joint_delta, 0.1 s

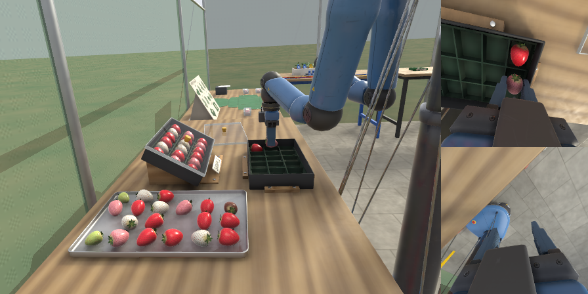R joints 36 -9 123 0 -114 -37, 308 -383 91, 0 0 -100, 1 -100 0, 71. L joints -40 10 95 0 -105 70, 398 -54 54, 0 0 -100, 50 -87 0, 33. Torso joints 767. Base. Camera -52 935 421, 54 -77 -34, -83 -55 -5

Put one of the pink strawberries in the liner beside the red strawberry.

L500497479500526500499 B500500500
